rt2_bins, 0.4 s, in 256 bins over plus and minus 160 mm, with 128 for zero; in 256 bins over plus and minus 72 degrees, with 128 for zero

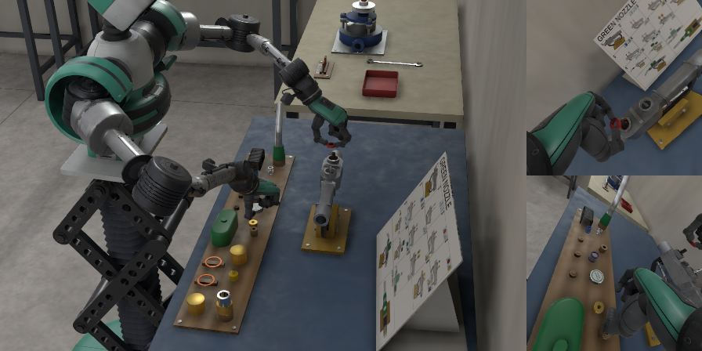R 347 7 847, 0 5 -100, 41 91 4, 19, tips 17 23 107, 17 71 108, 7 43 74, -9 40 66, -22 39 59. L 519 136 989, 3 0 -100, -98 18 -3, 9, tips 17 -30 106, 18 -63 108, 6 -45 63, -10 -43 56, -22 -42 51. Base. Camera 731 -1568 1969, -19 83 -53, 98 21 -3

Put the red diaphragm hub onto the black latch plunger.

0 120 124 109 127 126 131 204 128 128 128 128 128 128 128 128 128 128 128 128 128 128 128 133 126 123 128 128 122 255 128 128 128 128 128 128 128 128 128 128 128 128 128 128 128 128 128 128
